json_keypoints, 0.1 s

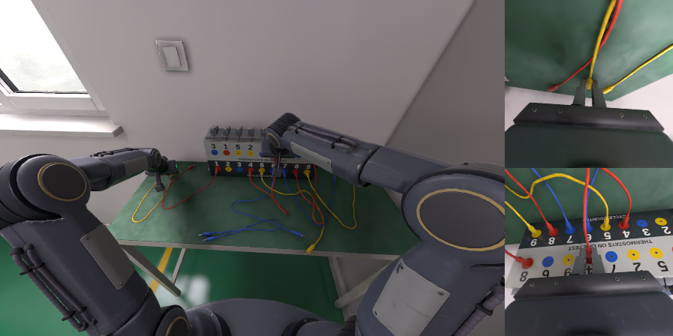R 562 -48 944, 57 1 -82, 0 100 0, 10. L 585 407 816, 56 14 -82, -24 97 0, 10. Base. Camera 56 6 1334, 75 5 -66, 6 -100 0
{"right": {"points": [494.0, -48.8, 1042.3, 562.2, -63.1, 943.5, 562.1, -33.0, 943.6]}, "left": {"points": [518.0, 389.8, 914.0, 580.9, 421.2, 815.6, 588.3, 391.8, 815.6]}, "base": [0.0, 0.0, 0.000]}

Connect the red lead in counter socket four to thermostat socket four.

{"right": {"points": [507.1, -48.9, 1040.2, 578.0, -57.6, 943.3, 577.8, -37.6, 943.4]}, "left": {"points": [517.9, 389.9, 912.0, 581.9, 416.2, 813.5, 586.8, 396.6, 813.5]}, "base": [0.1, 0.0, 0.000]}
